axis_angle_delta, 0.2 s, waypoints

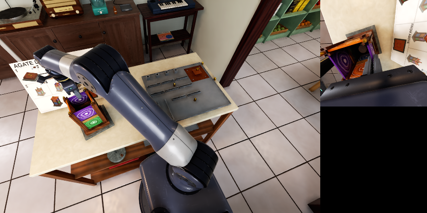R 547 372 198, 1 0 -100, 97 25 0, 4. Base. Camera 8 132 757, 52 -18 -84, -33 -94 0

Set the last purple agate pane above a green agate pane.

position: 0.0 0.0 0.0; gripper: 1.9
base: 0.0 0.0 0.0
